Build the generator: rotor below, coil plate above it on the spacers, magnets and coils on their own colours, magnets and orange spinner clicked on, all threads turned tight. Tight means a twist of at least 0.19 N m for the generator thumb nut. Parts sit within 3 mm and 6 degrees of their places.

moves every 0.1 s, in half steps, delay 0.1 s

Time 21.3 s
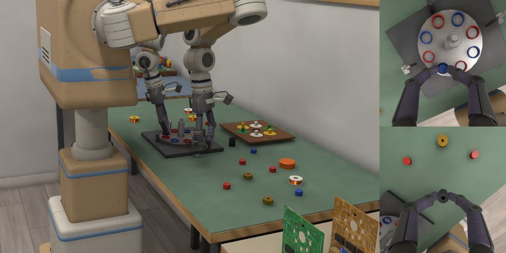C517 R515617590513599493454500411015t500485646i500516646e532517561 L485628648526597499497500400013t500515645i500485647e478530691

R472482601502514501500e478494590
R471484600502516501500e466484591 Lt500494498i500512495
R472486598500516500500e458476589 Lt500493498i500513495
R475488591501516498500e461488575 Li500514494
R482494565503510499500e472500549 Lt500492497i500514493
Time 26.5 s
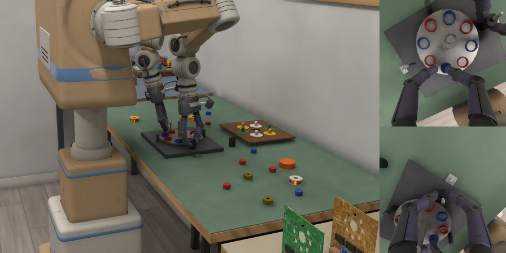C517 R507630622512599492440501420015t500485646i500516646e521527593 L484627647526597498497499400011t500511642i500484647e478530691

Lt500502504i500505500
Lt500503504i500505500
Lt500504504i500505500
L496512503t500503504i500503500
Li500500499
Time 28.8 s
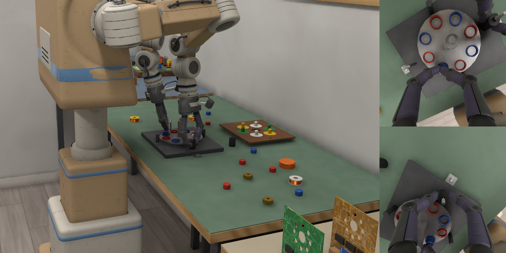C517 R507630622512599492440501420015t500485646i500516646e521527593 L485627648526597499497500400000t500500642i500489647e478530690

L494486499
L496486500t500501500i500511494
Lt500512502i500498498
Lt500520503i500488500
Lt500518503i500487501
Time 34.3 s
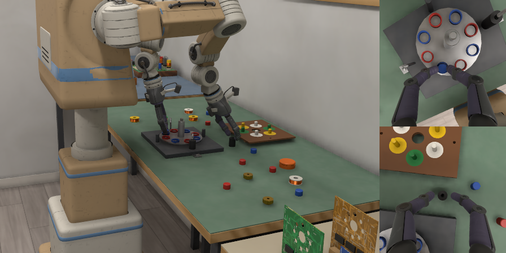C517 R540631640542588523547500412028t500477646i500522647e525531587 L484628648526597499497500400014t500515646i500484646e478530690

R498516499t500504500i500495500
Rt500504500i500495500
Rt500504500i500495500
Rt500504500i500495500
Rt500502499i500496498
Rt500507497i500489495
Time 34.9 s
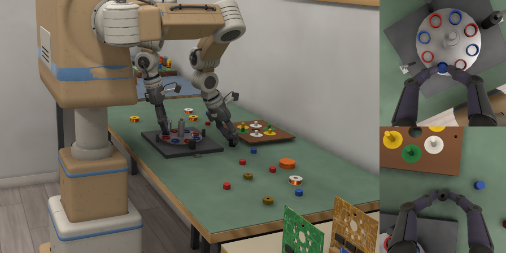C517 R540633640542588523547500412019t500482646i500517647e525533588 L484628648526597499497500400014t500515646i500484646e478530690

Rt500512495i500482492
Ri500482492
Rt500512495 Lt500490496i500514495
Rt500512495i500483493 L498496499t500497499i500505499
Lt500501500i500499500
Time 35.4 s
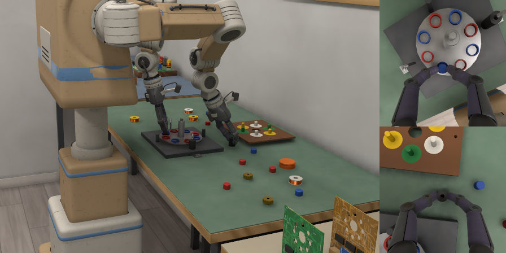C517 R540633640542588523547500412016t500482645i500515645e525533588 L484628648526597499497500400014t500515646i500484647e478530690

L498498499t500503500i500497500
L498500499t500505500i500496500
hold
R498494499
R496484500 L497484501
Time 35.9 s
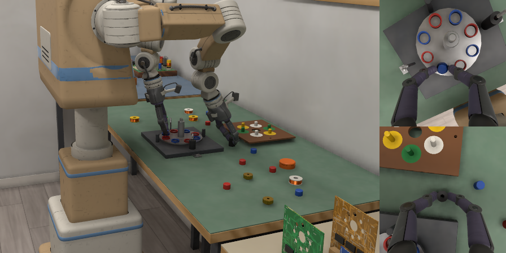C517 R540633640542588523547500412016t500483645i500515645e525533588 L484628648526597499497500400024t500521646i500480647e478531690

R489472503500498500500 L501468507t500503500i500497500
R475460509500494500500 L513454532500496500500e489456539
R462456516500488500500 L524450558501494503500
R455464522500478500500 L534466578500492504500
R450472522500468500500 L541486594500492504500
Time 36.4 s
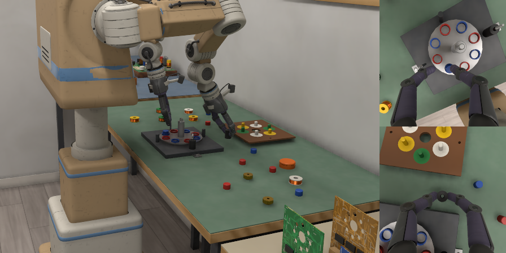C517 R534625642541587526553501415016t500483645i500515645e524526588 L489619656525597500500500400030t500524646i500477647e474521703

R445478523500464500500 L544502597500492504500
R441480526500464500500 L545506596500490504500
R436480528500464500500 L544508597501490503500
R436480528500466500500 L543508595501492503500
R436482528500466500500 L543508595501492503500
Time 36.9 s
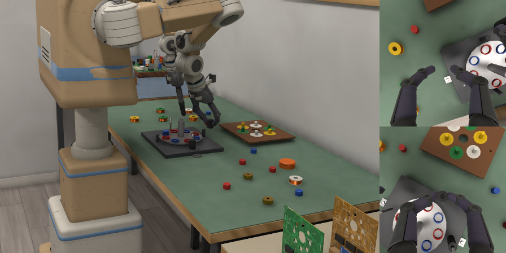C517 R518619650530587538578500437016t500483645i500515645e522522591 L501620683521598501508500400030t500524646i500477647e463523723

R436482528500466500500 L543506595501492503500
R436482528500466500500 L545506596501492503500
R437482526502464501500 L545508596500492504500
R441482523502464501500 L546508594501492503500
R446484522500466500500 L546506594501490503500
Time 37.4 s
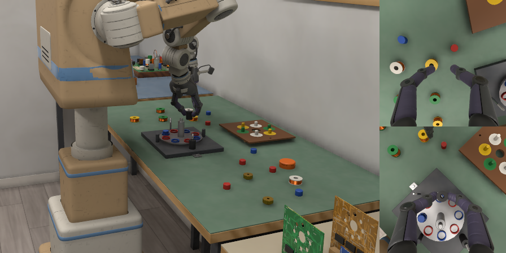C517 R501615658517587546594500466016t500483645i500515645e518519595 L513623710516599502516500401030t500524646i500477647e459526728

R452488518499468502500 L544506593501490503500
R460490515501472503500 L538508583501490503500
R468494513502484501500 L529508560
R472498510 L517508536
R481498506 L507502517
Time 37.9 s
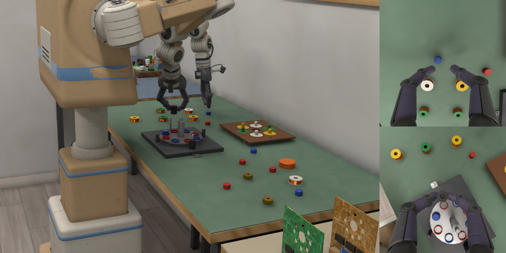C517 R490613663505587548599500488016t500483645i500515645e516519598 L523626732513599503523500403030t500524646i500477647e464532723

R491498500500500500500
hold
R500498496
hold
L497498496
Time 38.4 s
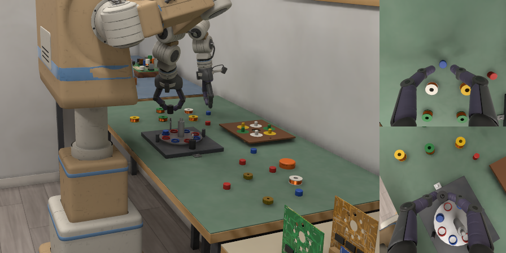C517 R488614664505587548599500488016t500483645i500515645e515519598 L524627733514599503523500403030t500524646i500477647e464532723

hold
R500496496t500513495i500484494
hold
hold
hold
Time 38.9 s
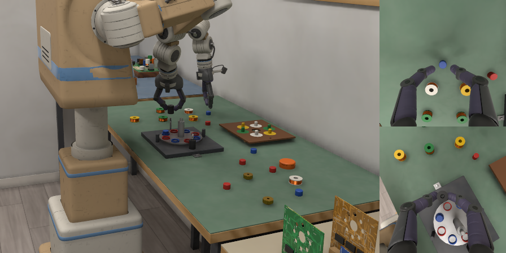C517 R488613664505587548599500488016t500483645i500515646e515519598 L524627733514599503523500403030t500524646i500477647e464532723

R498504499 L497510496
R498512499 L499526497t500494500i500507500
R500514500 L498532499
R501512498 L496528498t500494499
R499510497e505520498 L496516495t500494499i500507499
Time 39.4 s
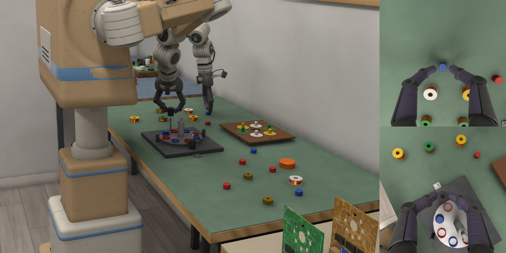C517 R489616664505588548599501488016t500483645i500516646e515522599 L524633734514599503523500403020t500519646i500482647e466537721

R499512497e509528496 Lt500494500i500507500
R499520497e507532499 L497496496t500498499i500504498
R499526497e504530500 Lt500495497i500512495
R499534497e505542498 Lt500490495i500519491e504504493
R499538497e508552493 Lt500487494i500520491
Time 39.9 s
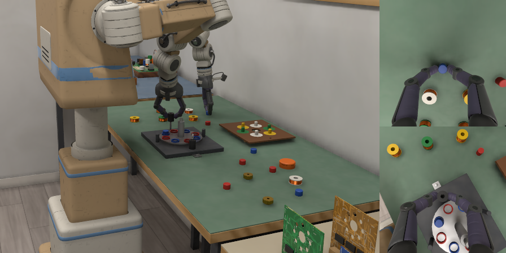C517 R489622664505587548599500488016t500483645i500516646e517530599 L524635734514599503523500403015t500517646i500485647e466538721

R499536497e505548494 Lt500487495
R497530496e501532498 Li500518492
R497516496
hold
hold
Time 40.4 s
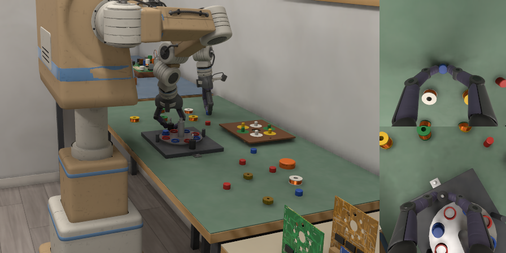C517 R489630664505587548599500488016t500483645i500516646e517537598 L524634734514599503523500403014t500516645i500485646e466538721

R499500497
hold
hold
L497496494
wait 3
R499498497t500506498i500491497
Rt500500501i500499500
R499496497t500498500i500502500
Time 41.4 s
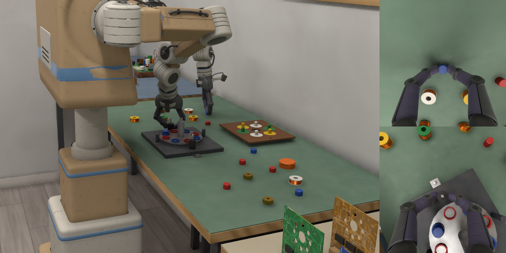C517 R489630664505587548599500488017t500482646i500516646e517537598 L524634733514599503523500403014t500516645i500485646e466538721

Rt500496500i500504500 L497492496
Rt500497499 L496480491
R497492496 L490470479
R497478496t500499500i500503500 L478464450500496500500
R501464494t500498500i500503500 L469464421500494500500
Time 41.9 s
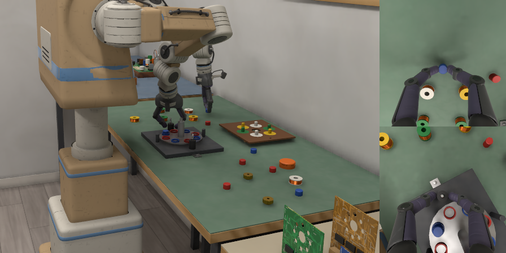C517 R489628664505587548599500488025t500479645i500520646e517536598 L522630728514599504524500403014t500516645i500485646e464533724

R510442485t500498501i500503501 L463470402500492500500
R524424472500502500500 L461480392499492502500
R544438451495510502500 L461484392499492502500
R561462435489518503500t500499500i500501500 L462486390499494502500
R569486428488518505500 L463486393499494502500
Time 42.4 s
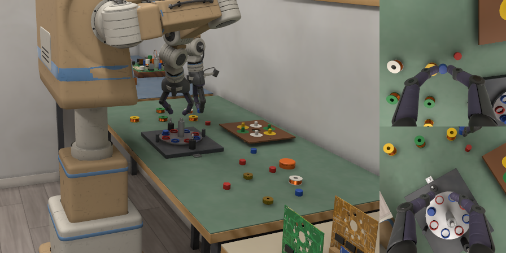C517 R498614655508589545598501481030t500476646i500523647e523523588 L513624701514599505530500405014t500516645i500485646e464528723

R572502422488518505500 L462486395500492500500e527494460
R572510422490518506500 L462486395500492500500e530492450
R572512422491516504500 L461486392499492502500
R569510423489516503500 L463488397499492502500
R571508424489518503500 L466488406499492502500
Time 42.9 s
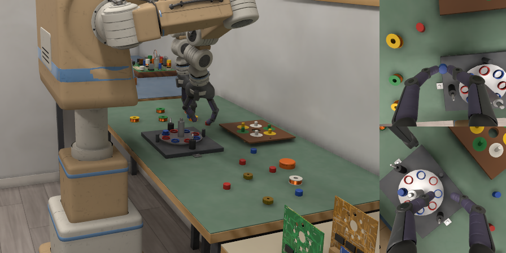C517 R518616634509593535594503466031t500476646i500524647e532522568 L503621672513599506537500407014t500516645i500485646e472526709

R570510426491518504500 L472496429499494502500
R572512422489516503500e508496437 L481500454
R571510424489516503500 L490500479
R572510427489516503500
R572510427489516503500
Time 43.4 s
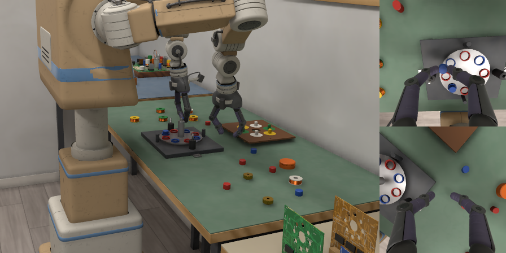C517 R539620613510596525587503451031t500476646i500524647e534522550 L499621661513599506540500408014t500516645i500485646e476527701

R570510426489518503500
R570508426491518504500
R569510428492518503500
R568512430489518503500
R561514435487518502500
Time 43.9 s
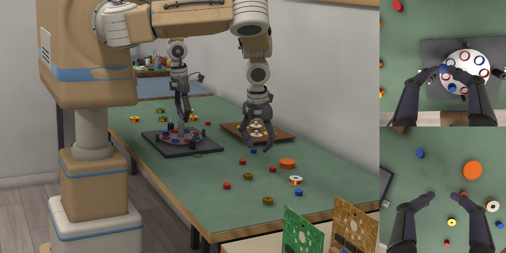C517 R558624592509599514578502437031t500476646i500524647e534524541 L499621661512599506540500408014t500516645i500485646e476527701

R545512453
R524512472
R508506488
R501498498500500500500
hold
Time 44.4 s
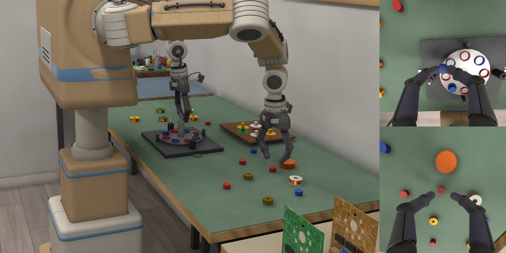C517 R566627585509599511575500434031t500476646i500524647e534526539 L499621661512599506540500408014t500516645i500485646e475527701

hold
hold
L497498501
R495496504 L496500503
R495496506 L497500505
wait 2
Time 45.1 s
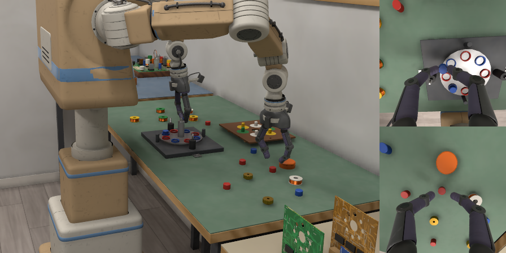C517 R565627586509599511575501434031t500476646i500524647e534526540 L499622662512599506540500408014t500516645i500485646e475527702

hold
R496512500 L501508489
R495526502t500505500i500495500 L506518480
R497532501 L509522478
R497530501t500505500i500495500 L508522480
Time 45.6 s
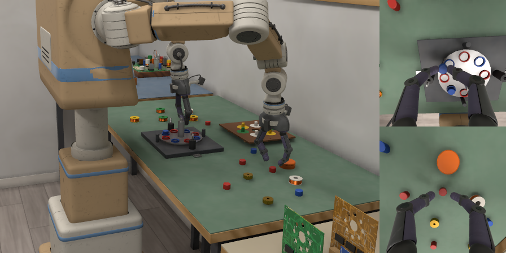C517 R565631586509599511575501434027t500478646i500522647e534529541 L501624659512599506540501408014t500516645i500485646e477530698

R496518500t500505500i500495500 L503518486
Rt500505500i500495500 L497512496
Rt500505500i500495500 L496512500
Rt500501500i500497499 L496510503
Rt500506497i500489495 L497508501
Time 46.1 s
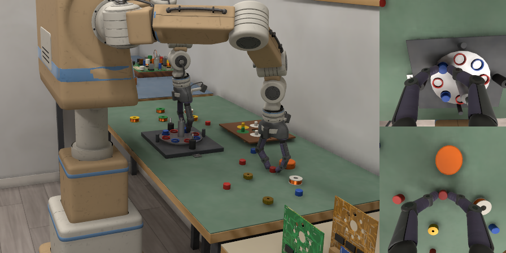C517 R565634586509599511575501434017t500484646i500517647e534531542 L502629656512599506540500408014t500516645i500486646e477533695

Rt500510495i500482492 L497506501i500517493
Rt500513494i500481491 L497496501
Rt500513495 L497486501
Ri500482492 L496486503
Ri500482493
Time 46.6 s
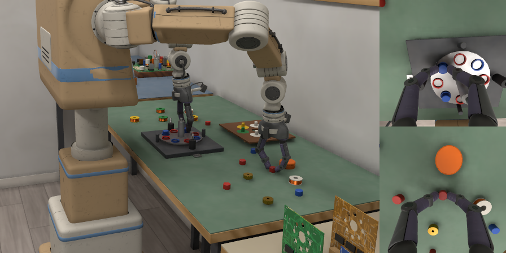C517 R565635586509599511575501434014t500484645i500515646e534531542 L502628656512599506540500408014t500516645i500485646e477533696

hold
hold
R493484505 L497494501t500493498i500509497
R486472513 L497496501t500499500i500501500
R469464534498496499500 Lt500502500i500498500
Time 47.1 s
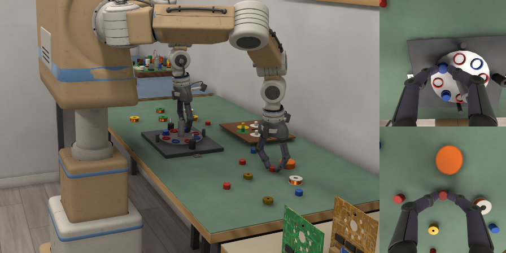C517 R565634586509599511575501434014t500485645i500516646e534530541 L502628656512599506540500408015t500516646i500485646e477532696

R451464556500488500500 L497498501t500504500i500496500
R439472570500484500500e501478546 L497500501i500497499
R434480574500484500500 L497500501
R431484577500484500500 L498486504i500498500
R432486575500484500500 L502472513t500503500i500496500
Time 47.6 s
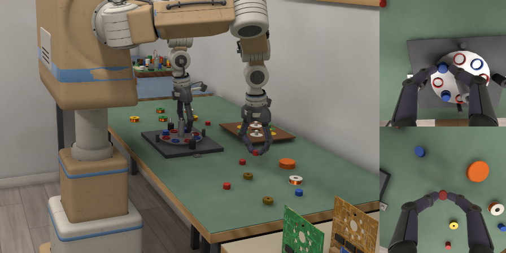C517 R550626603508599512582500443014t500485645i500516646e534524553 L502628657512599506540500408023t500521646i500481646e477532696

R429488576499484502500 L515470540499500502500i500496500
R430486579499484502500 L532476568497500505500t500503500
R433486578500484500500 L539488586495500509500
R434486576502484501500 L542496592495500509500
R431486577502484501500 L546502594496500507500
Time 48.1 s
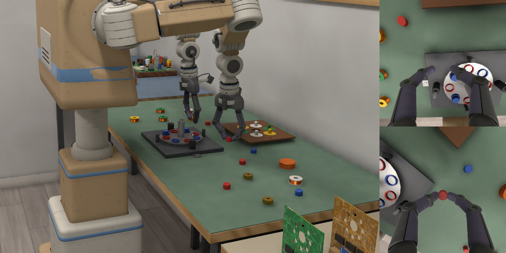C517 R534623622506599512589500454014t500485645i500516646e532523568 L508623669509600504540500408030t500524646i500477646e474528705

R432486575500484500500 L545504591496500507500
R434488571500482500500 L542506589498500508500
R439492565500482500500 L538506583498500508500
R455498547 L525510556
R472500528502496501500 L514512530
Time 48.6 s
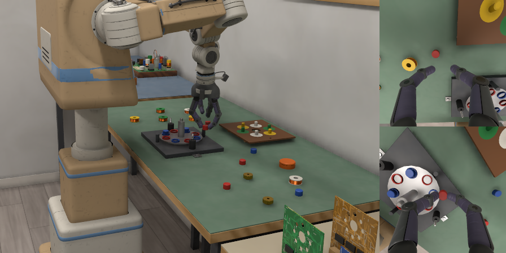C517 R515621643504599513596500470014t500485645i500516646e523524590 L521625696500600500540500408030t500524646i500477646e473531708

R486500511 L505508512
hold
hold
hold
hold
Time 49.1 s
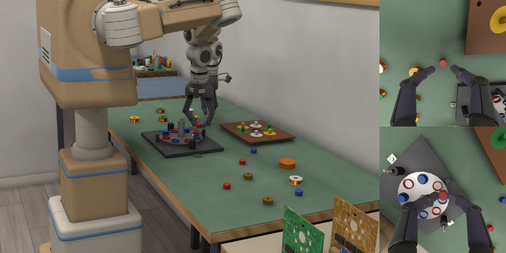C517 R513621646503599513596501471014t500485645i500516646e522524591 L522627699500600500540500408030t500524646i500477646e473532707

hold
R499498497 L497496496
R500498496 L496496495
R499498493
R498498495
hold
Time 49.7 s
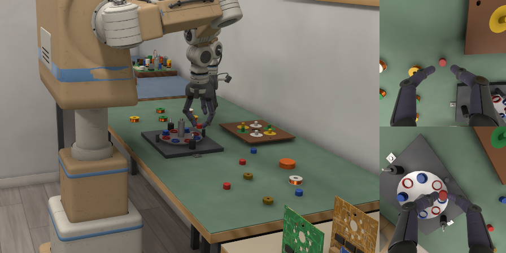C517 R513622645503599514596501471014t500485645i500516646e522524590 L522627698500600500540500408030t500524646i500477646e473532708

hold
R494508508 L498510499
R487518516 L498526499t500495500i500504500
R485522519 L498532499
R486522518 L496530498t500495500i500504500
R491518509501500498500 L496516498t500495500i500504500
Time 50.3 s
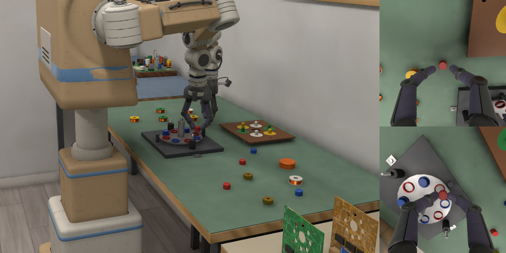C517 R511626649503599513596501471014t500485645i500516646e519528595 L522633698500600500540500408023t500520646i500480646e474537706

R495514502 L496504498t500495500i500504500
R498510499 Lt500495500i500504500
R499510497 Lt500499500i500501500
R499510497 Lt500495498i500508497
Lt500491496i500515494
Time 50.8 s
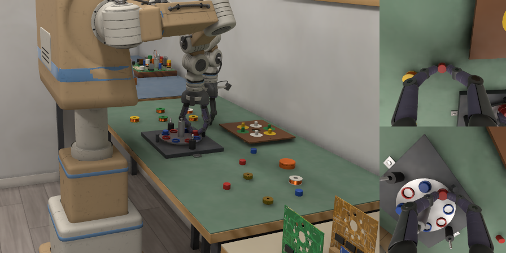C517 R510629650504599514596500471014t500484646i500515646e519530596 L522634698500600500540500408017t500516647i500482647e474538706

R499498497 Lt500487494i500519492
R499488497
R499488497 Li500519493
Lt500488495
hold
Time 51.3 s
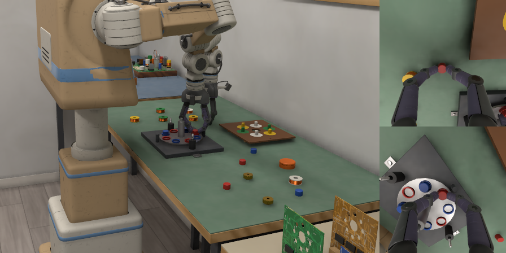C517 R510628650504599513596500471014t500484646i500515646e519530596 L522634698500600500540500408014t500514645i500484646e474538706

R499494497
Rt500510496i500487495
Rt500504499i500495499
R498496499t500499500i500501500
R498498499t500497500i500503500
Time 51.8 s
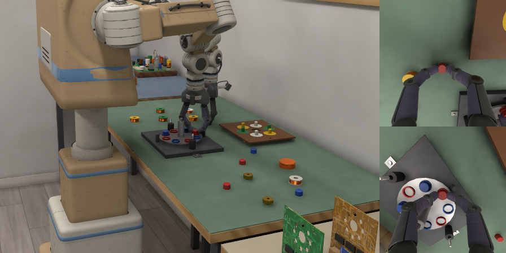C517 R510628650504599514596500471016t500483646i500516647e519529596 L522634698500600500540500408014t500514646i500484646e474537706

R499500497t500496499i500504499
hold
Rt500498500i500503500 L497494496
R501486494 L493482492
R506472485500502500500t500497501i500504501 L488470485500498500500
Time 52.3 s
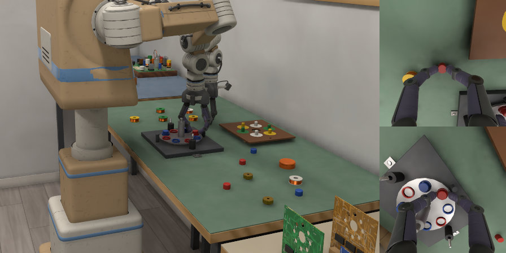C517 R510627649504599514596500471024t500479646i500520646e519529595 L522633698500600500539500408014t500514646i500484646e474536706

R524470458497506501500t500497500 L474464468500490500500
R544474433495510502500 L460464447500480500500
R556486414494512503500 L448466430500472500500
R558498411494514503500 L442472420499466502500
R560502407492514503500 L438474416499464502500
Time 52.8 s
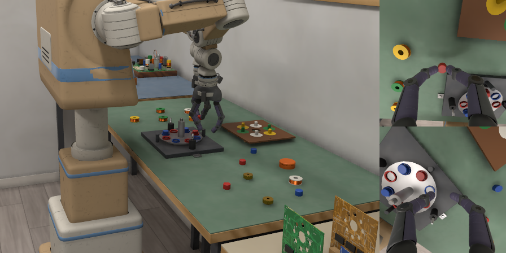C517 R522623632503600509593501462030t500476646i500523647e528524580 L511625683501600500557500418014t500514646i500484646e472531711

R560502410492512503500 L435476412499466502500e508480480
R560502410494512503500 L435478412500464500500e513470466
R560502410494514503500 L436480415501464503500e516474456
R556504414492514503500 L444486426499466502500e514490460
R552504421492514503500 L452492437499470502500e512490464
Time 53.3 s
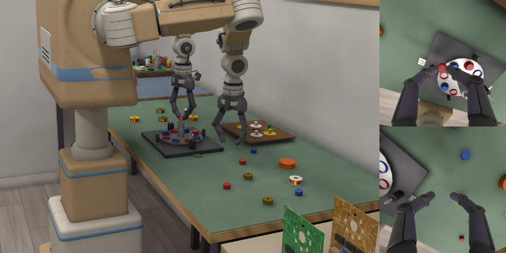C517 R539624607500600503587501451030t500476646i500523647e533523561 L495620661501600501580500440014t500514646i500484646e475526703

R538510443495510502500 L465502455499482502500e510494467
R520514465 L476510472e508500477
R506508488 L486508488499498502500
hold
hold
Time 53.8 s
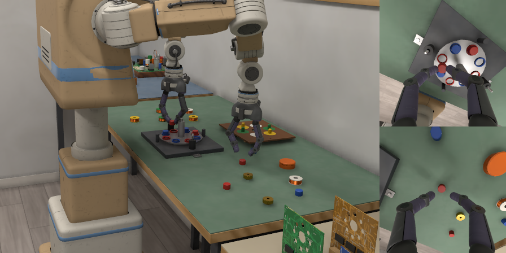C517 R545627599499600501585501447030t500476646i500523647e534524556 L490621653500600501585501448014t500514646i500484646e476525697

R497496501
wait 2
R496496503 L499498502
hold
R496496503
hold
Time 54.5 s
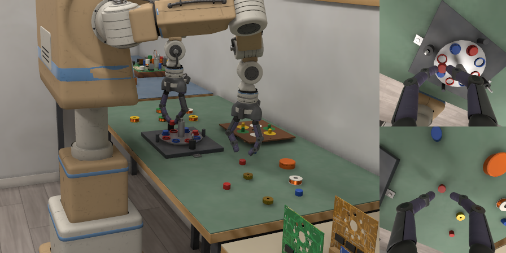C517 R545627599500600500585500447030t500476646i500523647e534524556 L491621654499600500585501447014t500514646i500484646e476526697

hold
R496512503 L500508504
R496526503t500505500i500495500 L500518509
R496532503 L502524510
R496528503i500495500 L501522507
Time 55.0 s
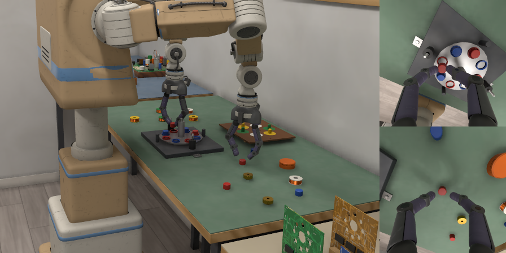C517 R545632599500600500585500447024t500479646i500520647e534528558 L491625655499600500585501447014t500514646i500484646e477528698

R495516502t500505500i500494500 L500518504
Rt500505500i500495500 L497514501
R496498500i500495500 L496510500
Rt500502499i500495498 L497510501
Rt500506497i500488495 L497508501
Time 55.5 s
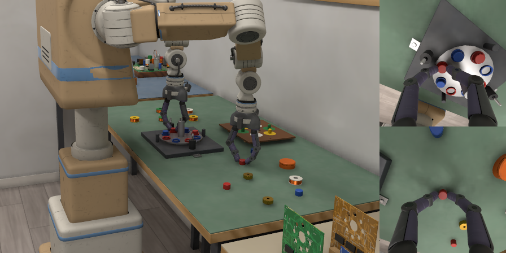C517 R545634600500600500585500447017t500483646i500516647e534530558 L491629655499600500585501447014t500514645i500484646e477531698

Rt500511495i500481491
Rt500513495i500481492 L496496503
Rt500513495 L496486503
hold
L497492501
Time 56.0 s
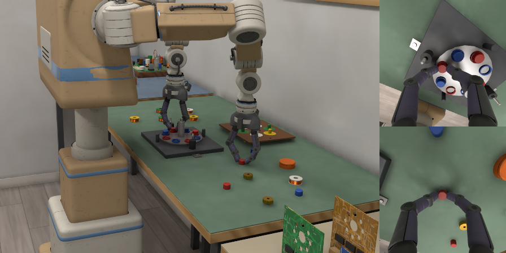C517 R545634600500600500585501447014t500484646i500515646e534530558 L491628655499600500585501447014t500515646i500484646e477530698

R497496501
L497494501
R497494501 Lt500491497i500514494
R495486502 L497496501t500497499i500505498
R487474507 Lt500501500i500499500
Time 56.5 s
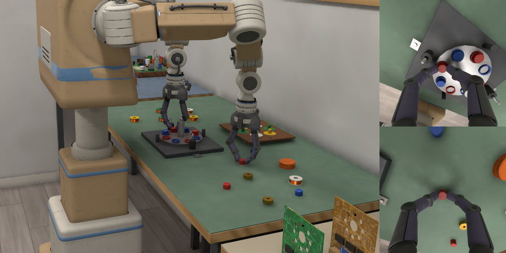C517 R545633600500600500585500447014t500484646i500515646e534529558 L491628655499600500585501447015t500515646i500484646e477530698

R469462520 L497498501t500503500i500497500
R450454535500498500500 L497500501t500504500i500496500
R435458547498494499500
R427464554498494499500 Lt500503500
R423468557499496502500e485478555 L496486503
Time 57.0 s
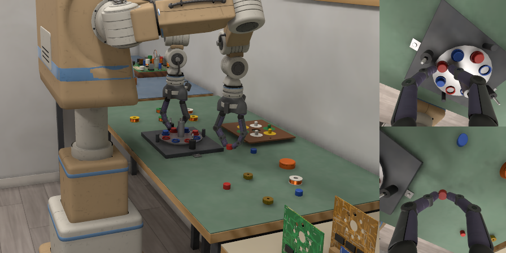C517 R531623610501600500587500450014t500484646i500515646e533523565 L491628655499600500585501447024t500520646i500480647e477530698

R424470555499496502500 L495470506t500506500i500495500
R421472556499494502500 L491452522t500517500i500483500
R422474554500494500500 L486440545t500528500i500472500
R423488552 L477448569t500535500i500464500
R435502547500496500500 L472464585t500538499i500461499e458468580
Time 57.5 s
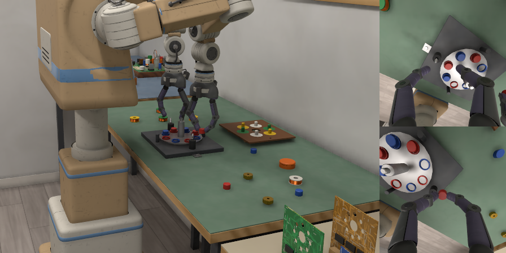C517 R511618624500600500589500454014t500484646i500515646e526519582 L489616665500600500585500447075t500547647i500455648e472522708

R457514532 L470472593500500500500t500525500i500471499e449474584
R480520512 L470476593e443478579
R495514502502500501500 L471478591t500505499
L471478591
R500498496 L473482587
